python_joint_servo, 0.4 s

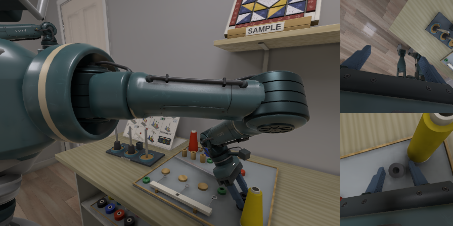R joints 85 90 -118 109 -124 86 146, 259 -566 842, -25 -50 -83, -89 45 0, 54. L joints 136 41 -118 72 -60 105 -154, 494 308 1231, 0 0 -100, 0 -100 0, 110. Torso joints 409. Base. Camera -224 -430 1217, 96 20 -22, 20 -98 -1
right.servo_j([1.488, 1.572, -2.064, 1.896, -2.157, 1.495, 2.540])
right.gripper.move(0.054)
left.servo_j([2.371, 0.715, -2.063, 1.251, -1.043, 1.824, -2.685])
left.gripper.move(0.110)
torso.move(0.409)
base.move(0.000, 0.000, 0.000)

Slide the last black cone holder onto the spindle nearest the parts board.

right.gripper.move(0.014)
